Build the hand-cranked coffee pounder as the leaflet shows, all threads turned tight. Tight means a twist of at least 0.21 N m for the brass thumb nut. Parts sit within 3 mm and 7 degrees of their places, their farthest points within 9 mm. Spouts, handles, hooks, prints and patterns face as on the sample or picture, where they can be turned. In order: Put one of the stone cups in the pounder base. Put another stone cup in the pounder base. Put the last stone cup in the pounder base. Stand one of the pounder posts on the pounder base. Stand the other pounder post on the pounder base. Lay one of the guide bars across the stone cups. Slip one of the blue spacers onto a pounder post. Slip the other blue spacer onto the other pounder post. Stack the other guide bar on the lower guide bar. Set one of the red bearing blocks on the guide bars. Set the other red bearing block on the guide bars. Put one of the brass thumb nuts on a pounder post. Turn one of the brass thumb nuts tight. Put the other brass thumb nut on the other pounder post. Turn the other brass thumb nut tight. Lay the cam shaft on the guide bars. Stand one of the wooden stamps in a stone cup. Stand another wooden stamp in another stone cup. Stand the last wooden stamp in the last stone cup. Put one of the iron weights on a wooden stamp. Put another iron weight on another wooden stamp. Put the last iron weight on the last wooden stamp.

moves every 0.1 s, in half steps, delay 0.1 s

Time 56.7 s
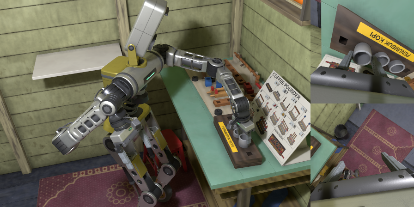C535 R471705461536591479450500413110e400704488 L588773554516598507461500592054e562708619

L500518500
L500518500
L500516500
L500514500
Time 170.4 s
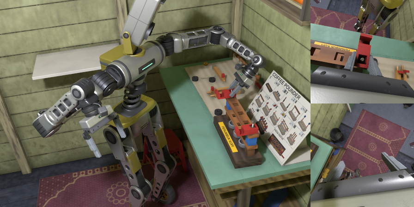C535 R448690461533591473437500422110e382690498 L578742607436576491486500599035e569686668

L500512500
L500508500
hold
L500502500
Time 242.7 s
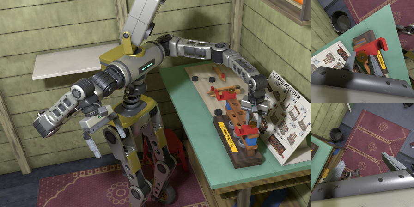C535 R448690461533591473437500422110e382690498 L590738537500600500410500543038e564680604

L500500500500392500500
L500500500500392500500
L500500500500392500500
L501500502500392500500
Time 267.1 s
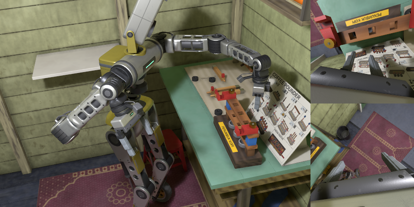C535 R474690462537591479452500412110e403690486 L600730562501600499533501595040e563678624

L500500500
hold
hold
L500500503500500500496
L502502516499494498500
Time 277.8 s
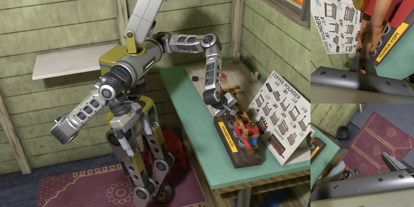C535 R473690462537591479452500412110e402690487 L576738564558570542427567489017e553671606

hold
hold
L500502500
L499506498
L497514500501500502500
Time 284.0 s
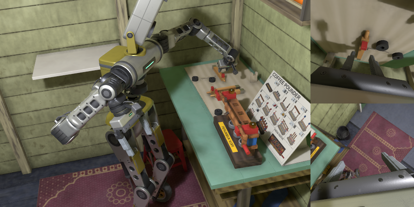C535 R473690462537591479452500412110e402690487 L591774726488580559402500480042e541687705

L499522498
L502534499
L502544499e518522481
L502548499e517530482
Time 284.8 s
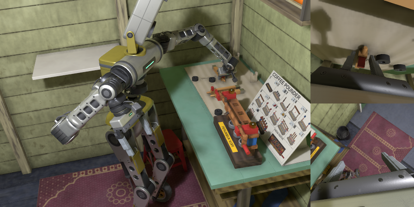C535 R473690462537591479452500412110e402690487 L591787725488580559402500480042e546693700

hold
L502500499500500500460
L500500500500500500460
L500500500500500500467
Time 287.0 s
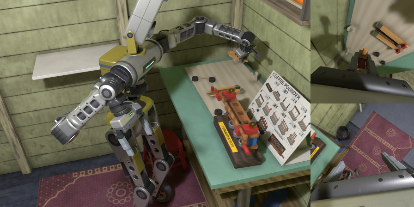C535 R473690462537591479452500412110e402690487 L613735687507584554413531463023e550680696

L529416417494488479500
L528432408494488476500
L527452398492486473500
L523474386490484470500
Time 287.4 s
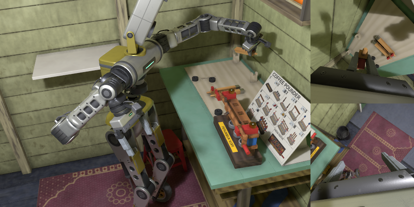C535 R473690462537591479452500412110e402690487 L620715665517584551425544452023e557674685

L520490379487484470500
L512498375486484468500
L506500374484482467500
L498500373482482466500e516492432
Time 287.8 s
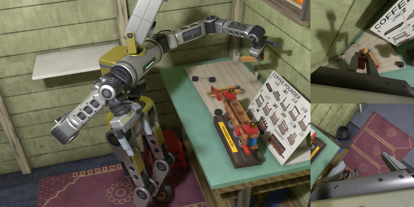C535 R473690462537591479452500412110e402690487 L624711639531584545443554438023e563673671

L492498375479482466500e513494432
L483496377477482467500
L476496377476482468500
L466490380473482468500
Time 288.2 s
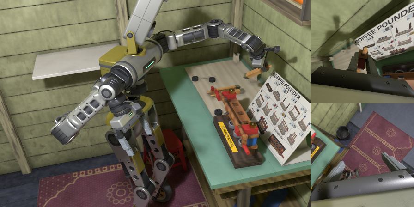C535 R473690462537591479452500412110e402690487 L622711611546580538467555423023e566672655

L458482383470482468500
L450472389470482468500
L444464394470484470500e489476433
L437458399468484472500e481458436
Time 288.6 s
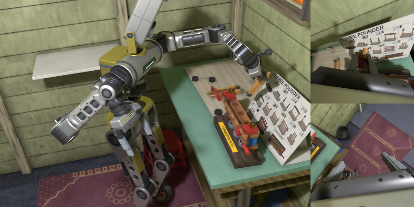C535 R473690462537591479452500412110e402690487 L613707585561574528491541409023e566672640

L431456404466484473500e475452438
L427460412465486474500e472452444
L430466423466488476500e470456448
L443482443474492482500e474468460
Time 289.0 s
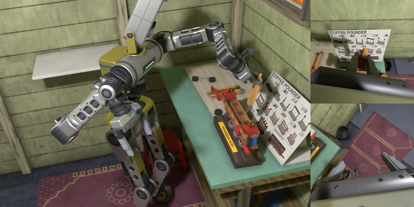C535 R473690462537591479452500412110e402690487 L598698564573566517508516402023e561663626

L459500461481494489500e481486469
L479518479490496493500
L491526492
L499524498
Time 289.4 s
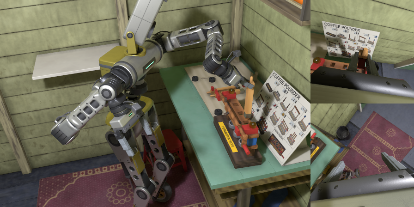C535 R473690462537591479452500412110e402690487 L589697554579560511514500401023e557659619

L500516500
L500508500
hold
hold
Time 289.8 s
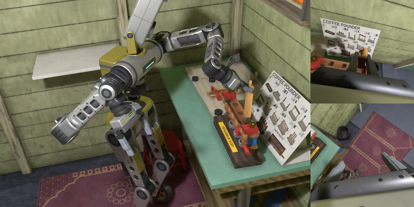C535 R473690462537591479452500412110e402690487 L588701554579560511514500401023e557661618

hold
L498502501498500501500
L500508503
L501514502
L500516500
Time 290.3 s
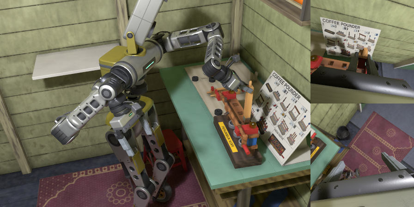C535 R473690462537591479452500412110e402690487 L588702554579561511514500401023e557661619

L500518500
L500520500
L500520500
L500522500
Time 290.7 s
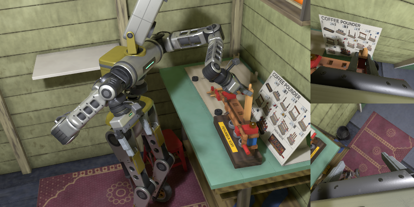C535 R473690462537591479452500412110e402690487 L589706554579561511514500401023e558664619

L497528500
L497534500
L500540500
L500544500
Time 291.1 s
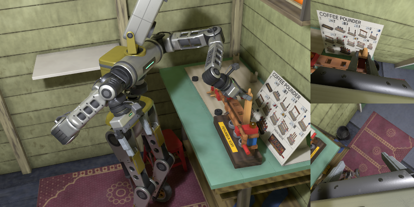C535 R473690462537591479452500412110e402690487 L588713554579561511514500401023e559667618

L500538500
L499528498
L500522500
L500520500
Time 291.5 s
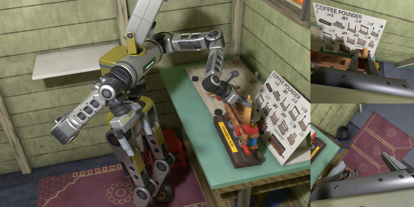C535 R473690462537591479452500412110e402690487 L588721554579561511514499401023e559671617

L500520500
L500522500
L500528500
L500536500
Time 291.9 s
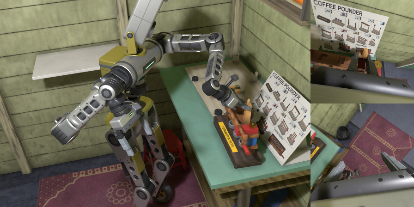C535 R473690462537591479452500412110e402690487 L588726554579561511514500401023e559674616

L500544500
L498548501
L498544501
L500538500
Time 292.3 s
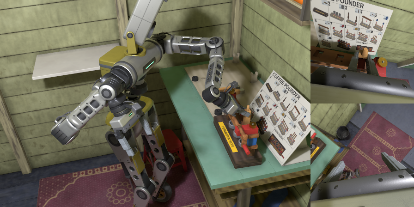C535 R473690462537591479452500412110e402690487 L588735554579561511514500401023e559679615

L499526498
L499514498
hold
hold
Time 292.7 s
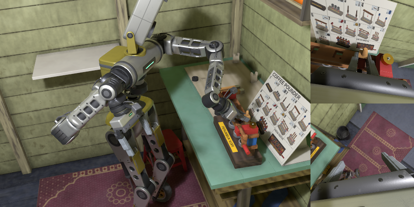C535 R473690462537591479452500412110e402690487 L588741554579560511514500401023e559683614

hold
L501504502500500500510
hold
hold
hold
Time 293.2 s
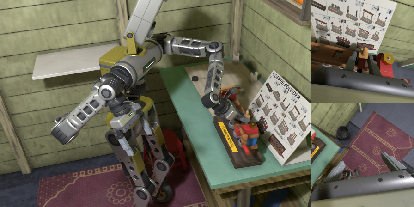C535 R473690462537591479452500412110e402690487 L588742554579560511514500401033e559683614

L500494500
L500484500
L500470500
L500454500
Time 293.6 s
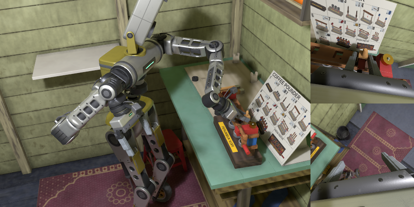C535 R473690462537591479452500412110e402690487 L588740554579560511514500401033e559682614

L500442500e500460507
L498440501
L498450501
L500466500
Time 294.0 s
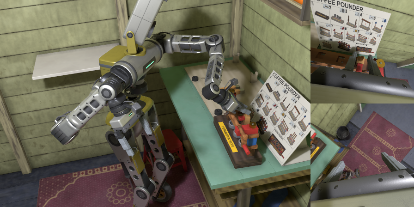C535 R473690462537591479452500412110e402690487 L588730554579560511514500401033e559675616

L502480499
L500492500
hold
hold
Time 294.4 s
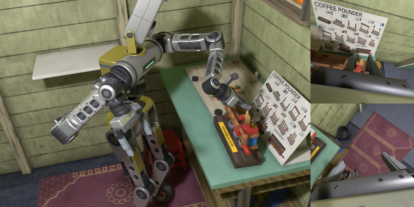C535 R473690462537591479452500412110e402690487 L588723554579560511514500401033e559672617

B500500501
B500500511
B500500528
R503500500 L502500503 B500500544
R504500502 B500500550
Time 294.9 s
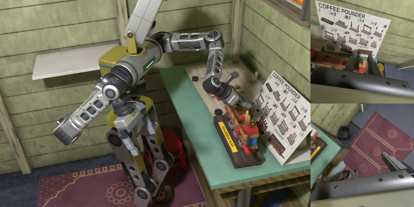C535 R478690462538591481455500411110e407690485 L590723559579560514518500402033e559672621

B500500546
B500500532
hold
R496500498 L499500496
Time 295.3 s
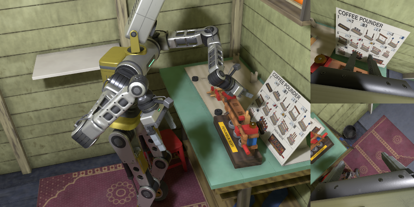C535 R497690467540591486467500406110e424690479 L595723577576560524530500405033e556672635

hold
hold
hold
L505504516
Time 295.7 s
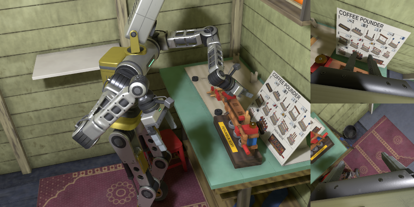C535 R497690467540591486467500405110e423690479 L595723578576560524531500405033e556672634

L508510534500502503500
L515518562498502507500
L523524586497502510500
L528530605497502510500
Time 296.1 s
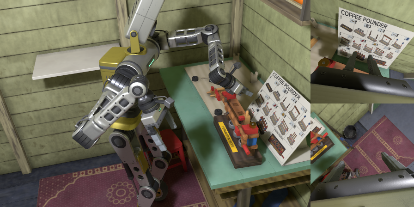C535 R497690467540591486467500405110e424690479 L597725585575562523530500405033e558672642

L527532613499502511500
L518526618499504511500e488500618
L508522618499504511500e476496620
L493514619497504512500
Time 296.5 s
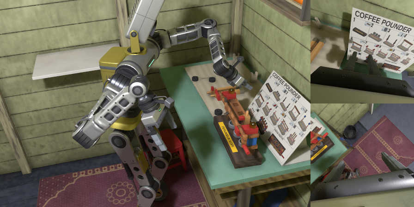C535 R498690467540591486468500405110e424690479 L603732610570568520527500404033e558673667

L482508620497502512500
L477504621497502512500
L473504619497504512500
L468512616497504512500e415516603
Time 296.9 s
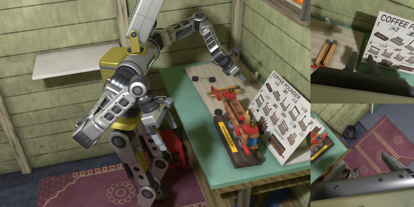C535 R498690467540591486468500405110e424690479 L600734636564575517525500403033e547675695

L461524611497502512500
L455542598497502510500
L446560587497502510500
L440572579497502510500
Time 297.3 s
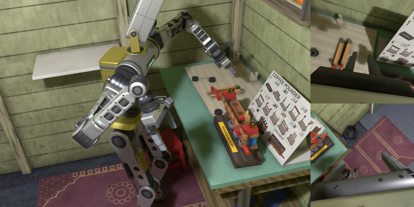C535 R498690467540591486468500405110e423690479 L593738658558580513522500402033e527680716

L437576576499502508500
L438578570499502508500
L444576566499502508500
L455568553499500506500
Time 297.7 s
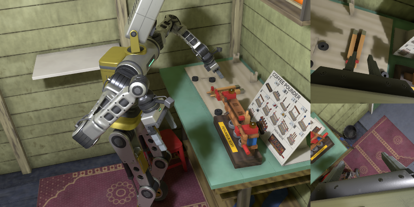C535 R498690467540591486468500405110e423690479 L579754675553584511520500402033e507686725

L468560537499500506500
L482550519
L493540508
L498528501
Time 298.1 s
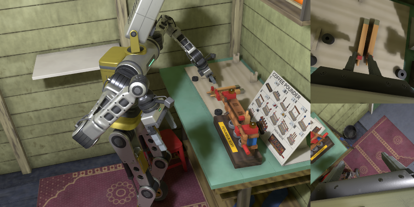C535 R497690467540591486467500405110e423690479 L570770686549587510519500402033e501687727

L500516500
L502508499
hold
hold
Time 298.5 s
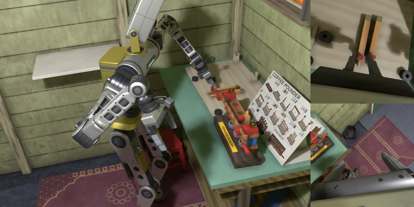C535 R498690467540591486467500405110e423690479 L570774686549587510519500402033e504687726

hold
L500508500
L500520503
L500536503
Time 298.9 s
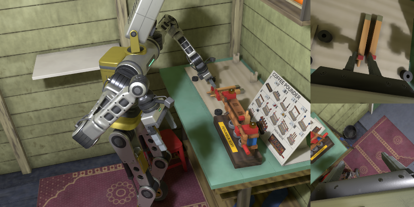C535 R497690467540591486467500405110e423690479 L570775686549587510519500402033e505687726

L500544500
L500546500
L500542500
L500530500e521508491
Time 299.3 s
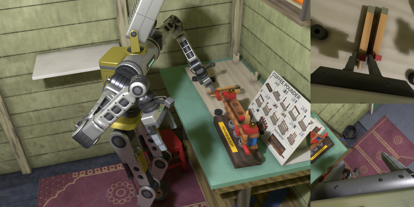C535 R498690467540591486467500405110e423690479 L570785686549587510519500402033e512687724

L500516500e508508497
L500506500
hold
hold
L500500500500500500467
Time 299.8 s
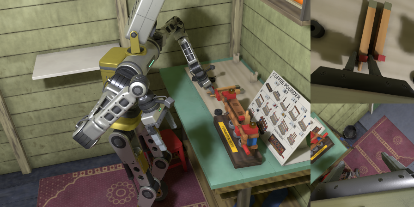C535 R498690467540591486467500405110e424690479 L570788686549587510520500402033e515689722

hold
hold
hold
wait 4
L500488500
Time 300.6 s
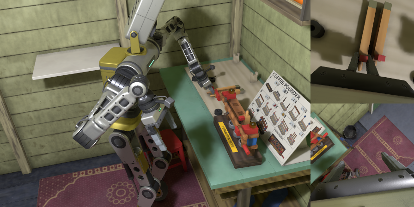C535 R498690467540591486467500405110e424690479 L570788686549587510520500402023e515689722

L500472500
L502450499500502500500
L504428495502504499500
L509410488506510498500
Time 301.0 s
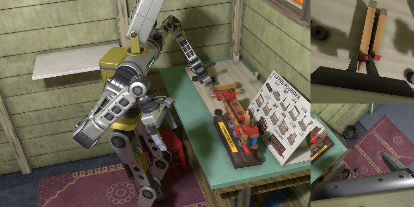C535 R498690467540591486467500405110e424690479 L570780686548587509519500402023e510688724

L514398479512520499500
L518390468519528498500
L522384460523536497500
L526382455524540499500
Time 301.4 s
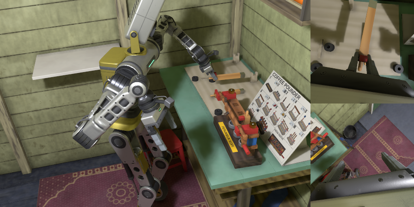C535 R498690467540591486467500405110e424690479 L573760682550586510505508400023e502687727

L526382452524540499500
L524382449526540498500
L520382447528538496500
L517382447528538496500
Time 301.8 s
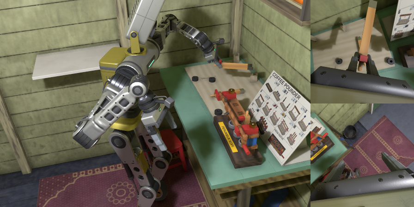C535 R498690467540591486467500405110e424690479 L578731670554583510472529409023e508685725

L517386444526538498500
L519400440529538498500e574462458
L522420437530540497500e570456453
L526446432533542497500e565460453
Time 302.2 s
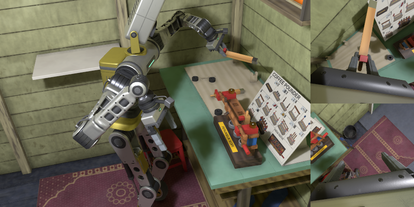C535 R498690467540591486467500405110e424690479 L582709658558581511451545426023e524679718

L529472427536546498500e563466444
L533486422538546496500e561470438
L529494417539546495500e557472436
L522498417539546495500
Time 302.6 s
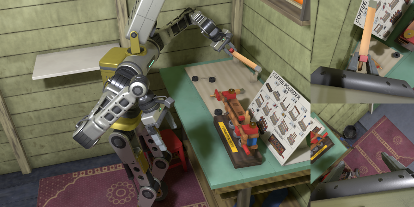C535 R498690467540591486467500405110e424690479 L589701640564576512431564467023e538671705

L515500418539546495500
L508498415540544497500
L503498412542542495500
L498496413542542495500
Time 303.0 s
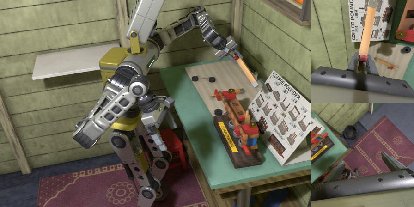C535 R498690467540591486467500405110e424690479 L591701624569571512428569508023e548666689

L494494416543542497500
L495490418545542496500
L498488418545540496500e506466417
L499484420546538495500
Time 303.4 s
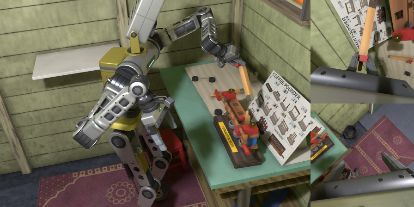C535 R498690467540591486467500405110e424690479 L591700603576564512442558557023e554660670

L499480423548538496500
L494480426548536496500
L491482429548536496500
L486484433548534496500
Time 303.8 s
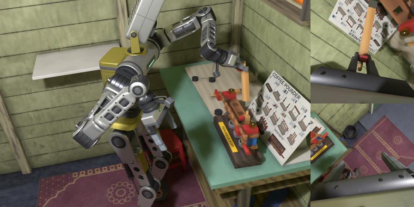C535 R498690467540591486467500405110e424690479 L590696588581558512461536585023e553653651

L484488439545530496500
L486500453535524496500
L491512469524516499500
L495524484513510500500
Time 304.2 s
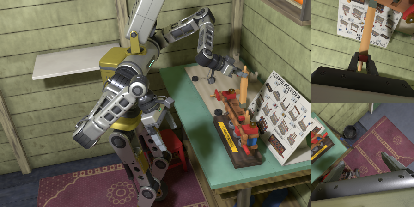C535 R497690467540591486467500405110e424690479 L587695574585551512484504599023e549650637

L498530494504504499500
L497526500
L498518501
hold
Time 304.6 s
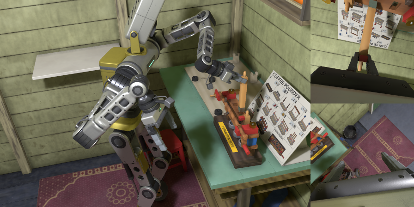C535 R498690467540591486467500405110e424690479 L586700572586550511487500599023e549652634

hold
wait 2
L500498500502500499500
L500500500
L499504498500500497500
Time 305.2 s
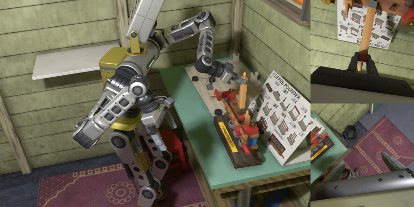C535 R498690467540591486467500405110e424690479 L586701572586550511487500599023e549653634

L500506500500500497500
L500508500
L498510501
L497512500
